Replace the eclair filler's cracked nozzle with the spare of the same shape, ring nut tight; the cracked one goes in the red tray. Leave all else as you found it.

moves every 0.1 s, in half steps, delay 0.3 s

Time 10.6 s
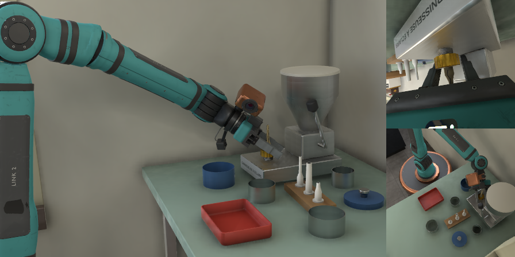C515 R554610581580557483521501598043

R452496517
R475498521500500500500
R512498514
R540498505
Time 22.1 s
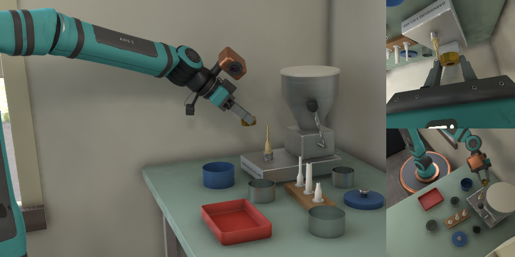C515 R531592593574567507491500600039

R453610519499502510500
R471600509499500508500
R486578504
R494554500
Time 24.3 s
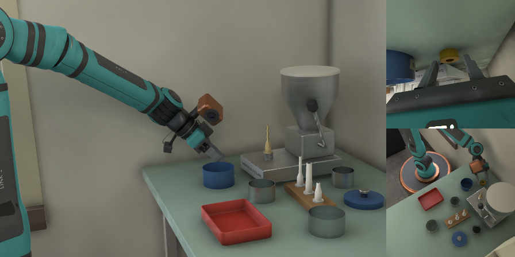C515 R516618600569573504493500600056

R576414435499532475500
R581422434498534475500
R570434443496528477500
R555450455497522481500
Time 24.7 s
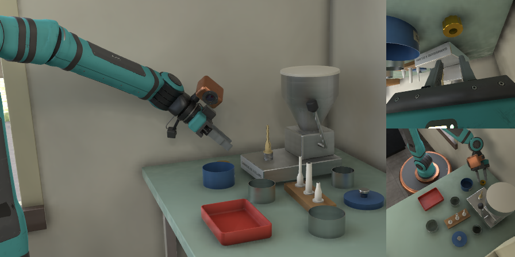C515 R523604593575566496506500600036

R533468471497514488500
hold
hold
hold
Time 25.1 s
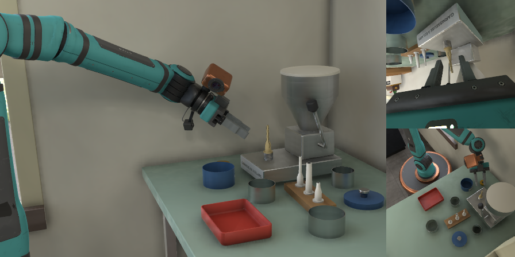C515 R533596585580558484519500598036

hold
R514510496500500500496
R530524493
R550540489
R558548485
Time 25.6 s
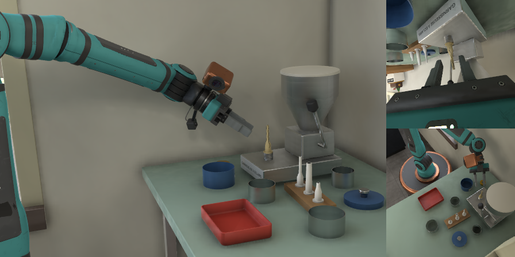C515 R534595585580557483520500598036

R554544485
R542534489
R526520493
hold
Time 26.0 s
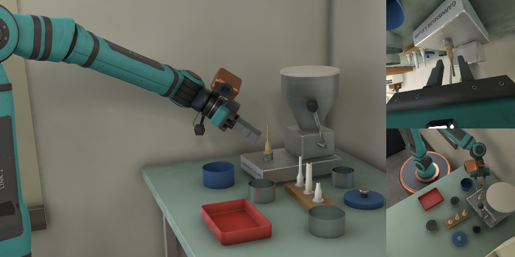C515 R541601583580557483521500598032

hold
R500498498
hold
R498496498502500500468
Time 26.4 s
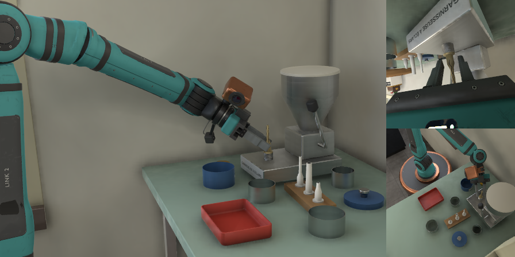C515 R546605582580557483520500598032

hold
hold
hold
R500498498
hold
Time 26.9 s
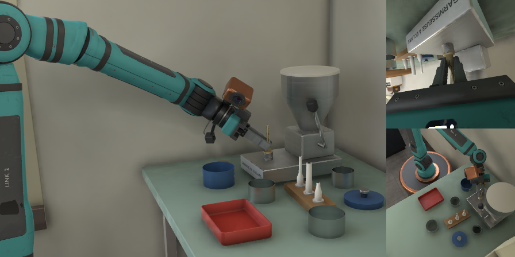C515 R546605582580557483520500598014

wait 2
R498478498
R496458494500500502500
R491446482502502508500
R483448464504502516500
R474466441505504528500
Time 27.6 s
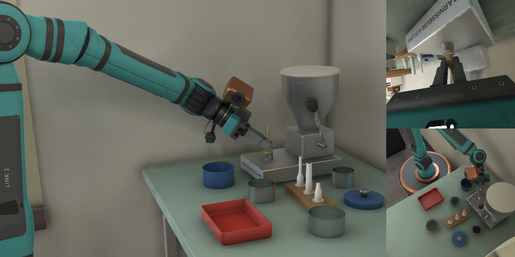C515 R546602582580558483520500598015

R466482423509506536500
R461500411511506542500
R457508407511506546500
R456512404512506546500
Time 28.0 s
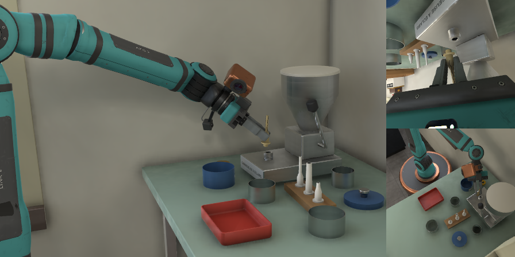C515 R543597575572567484522500598014

R455514404512506549500
R454514403513506547500
R454514404512506547500
R453514404512506548500
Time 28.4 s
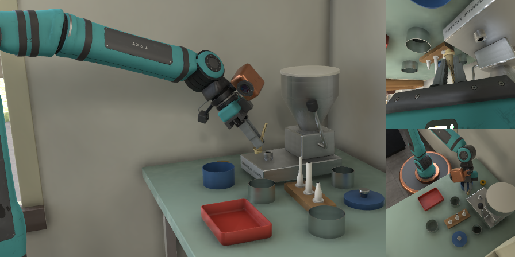C515 R536599560553584486525500597014

R452512405513508547500
R453514404514508548500
R453514403513508548500
R454514404516506547500
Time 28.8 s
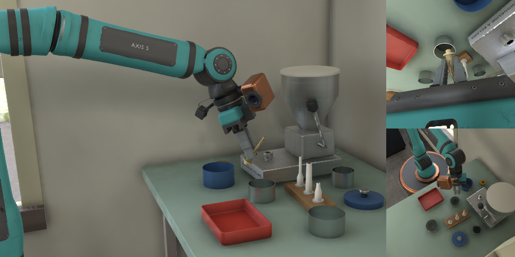C515 R530601545530595492529500596014

R453514403515506546500
R454514403515506546500
R453516402514506547500
R454516406515506546500
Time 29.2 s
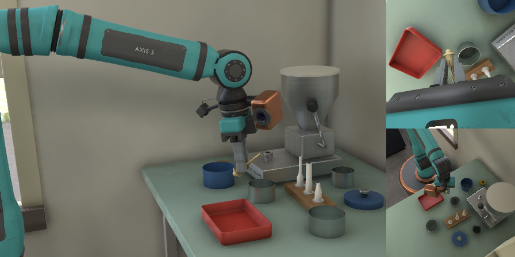C515 R522604530504600500532499595014

R455514411514506543500
R462510426512506535500
R469508443509504528500
R481504465
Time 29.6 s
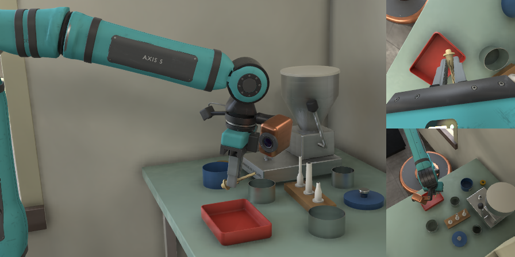C515 R516607515480598509536499593014

hold
hold
hold
hold
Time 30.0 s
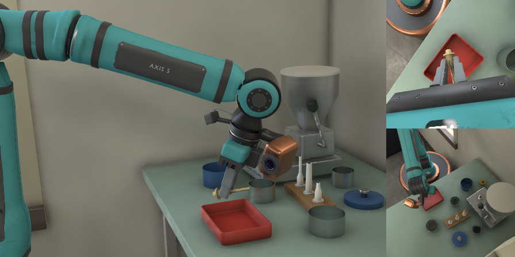C515 R512608508469594513537499593014

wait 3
R496500502
hold
hold
R499498502
hold
hold
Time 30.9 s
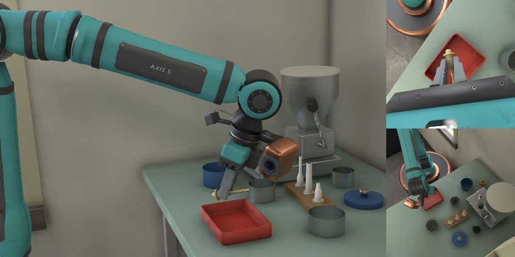C515 R512608508469594513537500593014

R500514500
R501532498
R502554497
R504566495
R502562497
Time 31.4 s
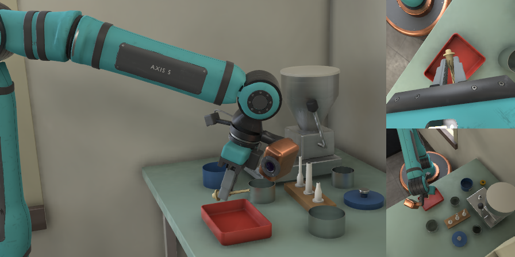C515 R512611508469594513537500593014

R501550498
R500528500
R498514499500500500518
hold
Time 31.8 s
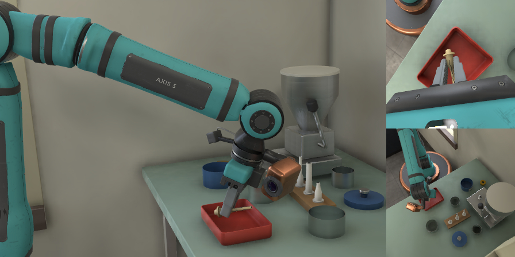C515 R513620507468594513537500593014

hold
hold
hold
hold
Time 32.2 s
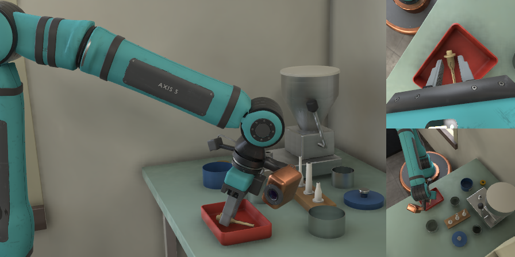C515 R513622507468594513537500593032

R499474502
R499450504498500499500
R506426512498498493500
R515420522494498485504
R530436539491496475500
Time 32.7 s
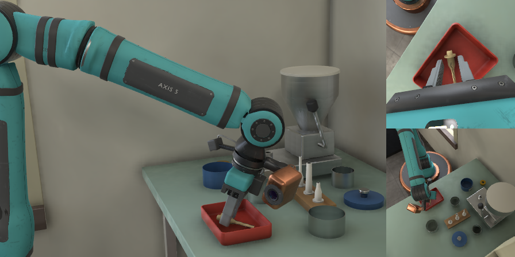C515 R513620507468594513537500593032

R542456554486494465500
R552476566485492458500
R556488572484492455500
R558494577484492453500
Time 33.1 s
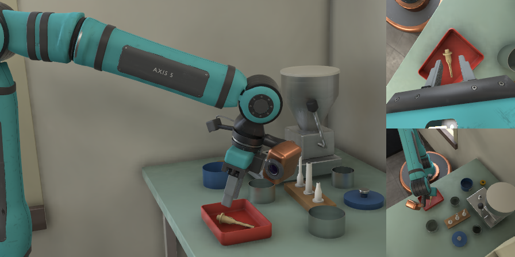C515 R516610511476597509536500593036

R558496577484492451500
R559498576484492449500
R558498576485492449500
R559498577487492448500
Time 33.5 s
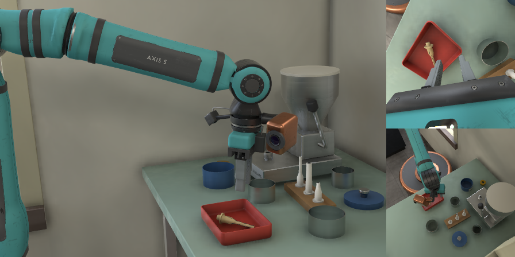C515 R525608522499600500532501595036

R559498577488492449500
R558498576488492448500
R558496576489490449500
R557498574490490449500
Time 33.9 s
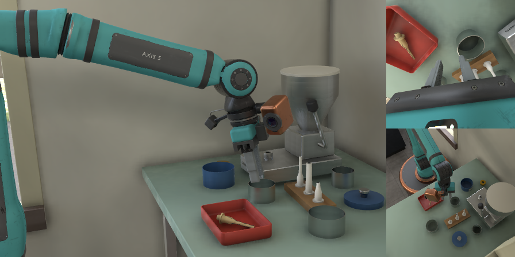C515 R534608534526596492528501596036

R552498570489490452500
R543498560491492459500
R532498547495494467500
R520498530498496480500
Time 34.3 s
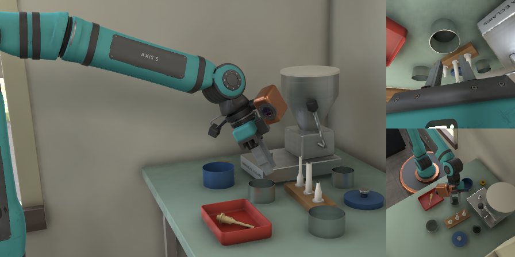C515 R544607545551585487524501597036

hold
hold
hold
R498498500
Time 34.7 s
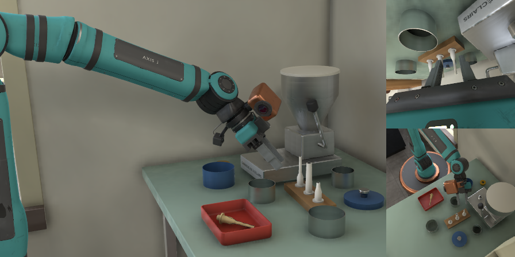C515 R549607553565575486521500598036

hold
R506504498500500500496
R523516494
R541532489
R557544486
R557546484
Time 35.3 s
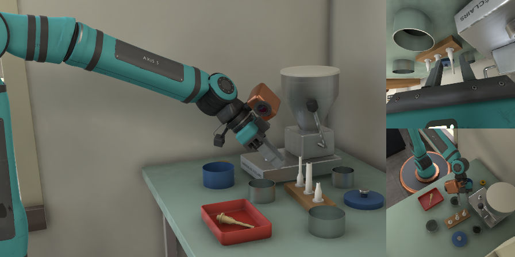C515 R550608553566574486520500598032

R551540488
R535528491
hold
hold
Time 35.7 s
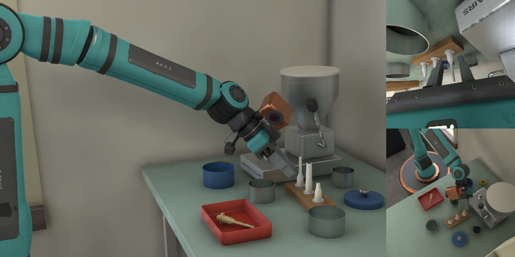C515 R558615551565574486520500598032

hold
hold
R498498500500500500468
hold
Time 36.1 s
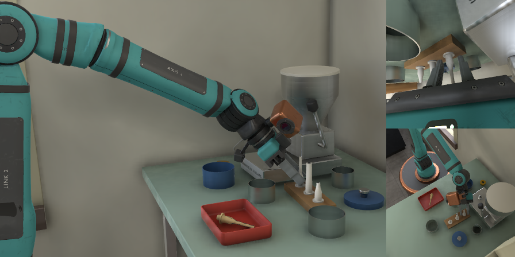C515 R562617550566574486520500598032

hold
hold
R498494498
R498478498
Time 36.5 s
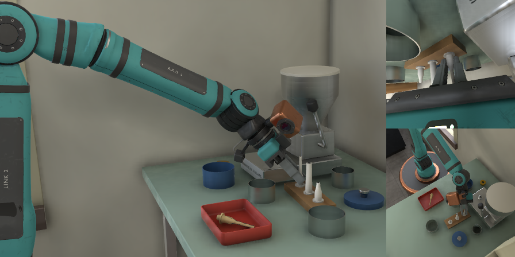C515 R562617550565574486520500598014

R498458500
R491436509500496500500
R484426525500492498500
R470430548500482498500
R458444569500472496500
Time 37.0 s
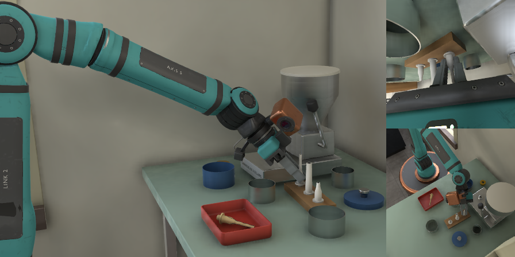C515 R561614550565574486520500598014

R448456591500464498500
R444460605500458498500
R444460611502456500500
R450462611502458500500
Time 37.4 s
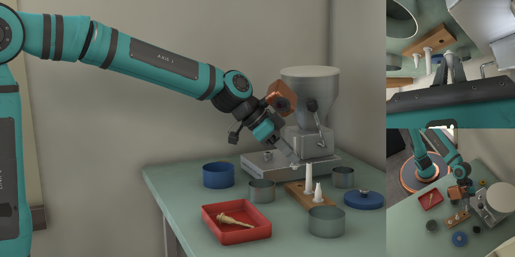C515 R557604558567574493511500599014

R459472596501464503500
R471488577501472503500
R483510549501480503500
R491524529
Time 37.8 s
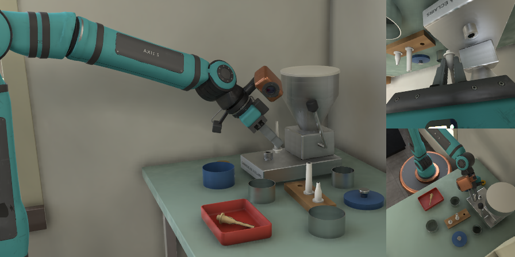C515 R549598574567574508488500599014

R495524513
hold
hold
hold
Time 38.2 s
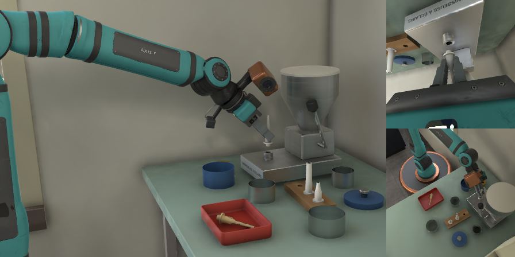C515 R546600583565574515478500597014

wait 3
R499498497
hold
hold
R497500496
R497504496
R497510496
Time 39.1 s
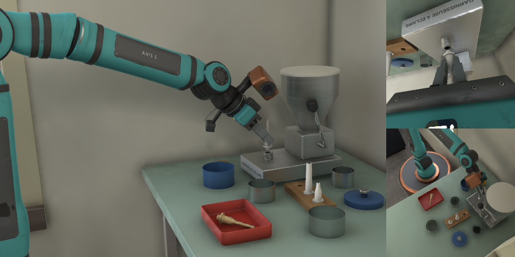C515 R546601583565574515477500597014

R499512497
R499514497
R498514499
R498512499
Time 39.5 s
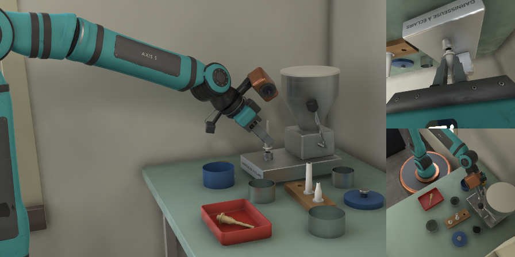C515 R546603583565574515477500597014

R498512499
hold
hold
hold
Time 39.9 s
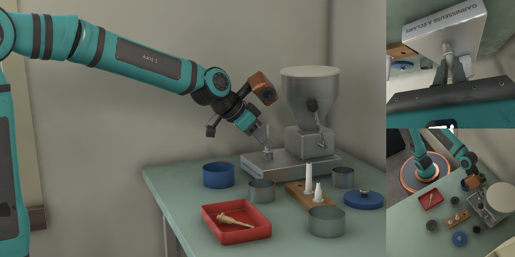C515 R546605583565574515477500597014

R498500499500500500520
hold
hold
hold
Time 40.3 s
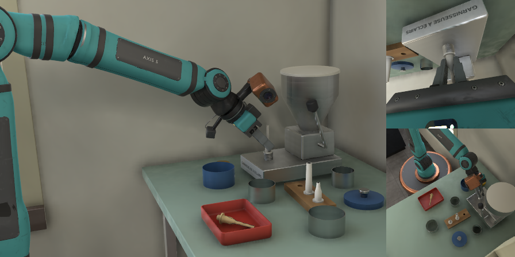C515 R546606583565574515477500597024

R495496497
R481492494
R461486492
R437484494500502500500
R417488504500504500528
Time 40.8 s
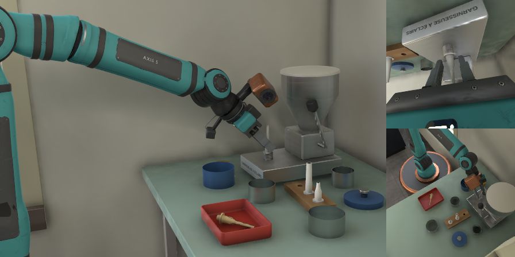C515 R546606583565574515477500597034

R402498523500508500500
R393510542501512498500
R388518556501514498500
R388522562501514498500
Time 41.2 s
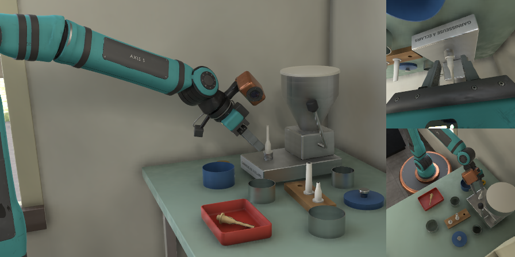C515 R535604583566574514479500598062

R392524563501514498500
R400522560500514500500
R418518549500512500500
R437514537500510500500
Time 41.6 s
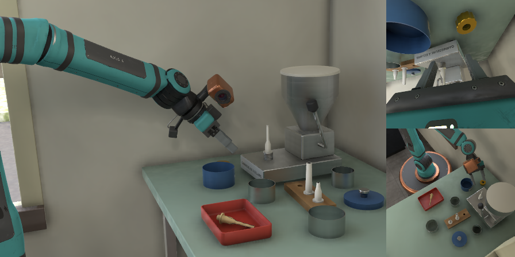C515 R517607592567573509487500599062

R462508522
R479502509
hold
hold
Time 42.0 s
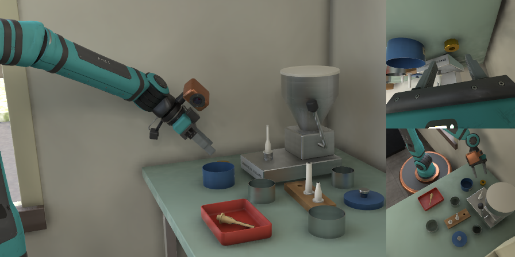C515 R506610599568573505493500600062

hold
hold
R513514500500500500496
R529532502
R546552502
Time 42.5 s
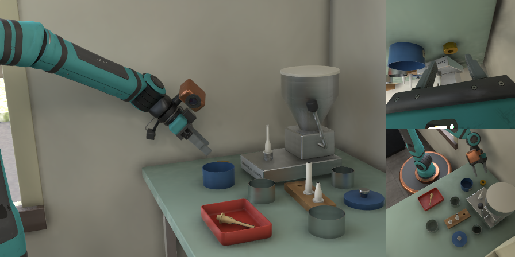C515 R505610600568573505493500600062

R556562503
R550556503
R540544501
R523524500
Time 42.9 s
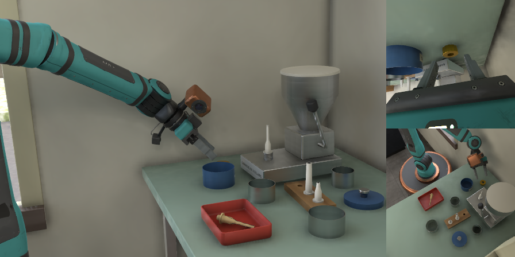C515 R511617600568573505493500600058

hold
hold
R501498498
hold
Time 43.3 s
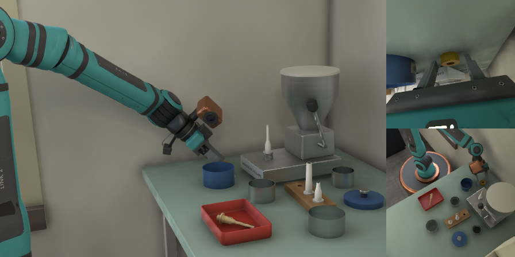C515 R516623600568573505493500600058

hold
R499498497500500500460
R499498497500500500460
R499498497500500500460
R498498499500500500490
R499486497500500500490
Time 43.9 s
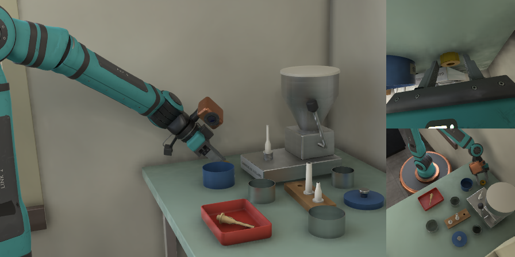C515 R516623600568573505493500600039

R501466498500498500490
R506434496500496500500
R514402490502494501500
R528384482502488501500
R545376472500480500500
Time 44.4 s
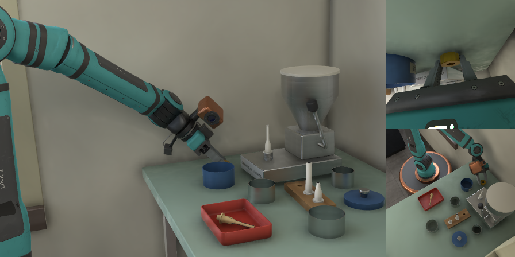C515 R517621600568573505493500600039

R560380462501472498500
R572388455501468498500
R578398453501466498500
R580412452501466498500
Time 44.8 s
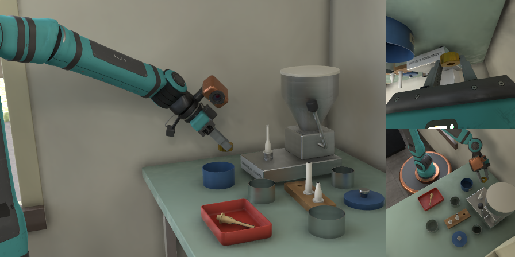C515 R521604598567574510485500599039

R580432452499468497500
R577458453499470497500
R568478458500474497500
R556490465500480497500
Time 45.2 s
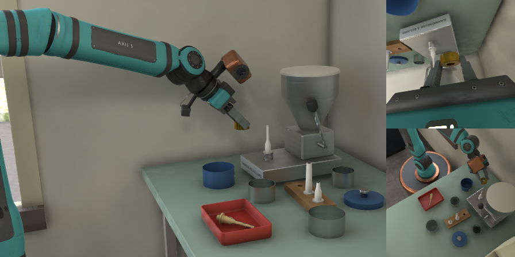C515 R533589591564574522468499595039

R539496476501486498500
R522498485
hold
hold
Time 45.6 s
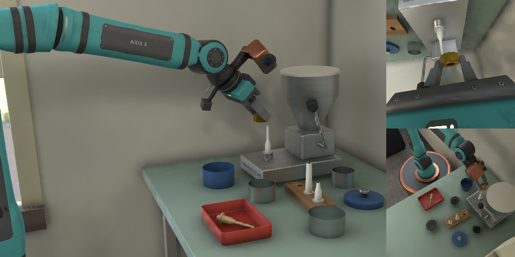C515 R544585585561573531455500589039

hold
hold
R497520500
R497542500
